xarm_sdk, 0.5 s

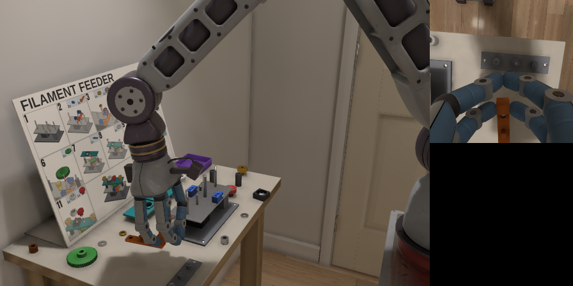R 740 244 73, -18 -1 -98, -10 99 0, 0, tips 18 -4 146, 18 8 147, -18 16 147, -18 -13 147. Base. Camera 396 762 495, 41 -83 -37, -90 -44 -1
arm.set_servo_cartesian([739.8, 244.5, 73.1, 179.7, -10.3, -174.1])
arm.set_gripper_position(0)
arm.move_thumb(18.4, -4.1, 146.5)
arm.move_index(18.4, 8.4, 146.9)
arm.move_middle(-18.4, 15.6, 146.7)
arm.move_ring(-18.4, -12.6, 146.9)
base.move(0.0, 0.0, 0.0)

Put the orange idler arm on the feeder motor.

arm.set_servo_cartesian([724.6, 155.5, 145.8, 179.7, -10.3, -176.6])
arm.move_thumb(18.4, -0.2, 144.9)
arm.move_index(18.4, 4.3, 144.8)
arm.move_middle(-18.4, 9.9, 145.0)
arm.move_ring(-18.4, -6.2, 144.8)
